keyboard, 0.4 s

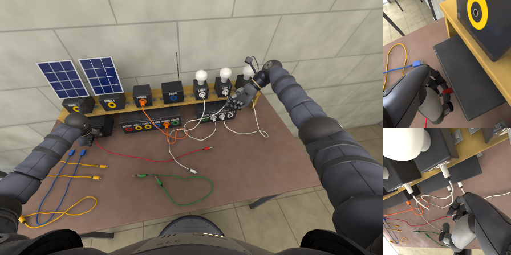R 157 468 490, -84 25 -49, 9 94 33, 7, tips 17 31 106, 18 62 108, 7 44 74, -10 40 66, -21 39 60. L -474 629 421, 28 89 36, 93 -34 13, 0, tips 16 -36 105, 18 -57 108, 7 -46 62, -10 -43 56, -23 -42 51. Base. Head 0 53. Camera 657, 0 79 61, 100 0 0

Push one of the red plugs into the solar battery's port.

R> a1 L> a1 f3 s16 k1 q1 x1 B 1 0 -0.2
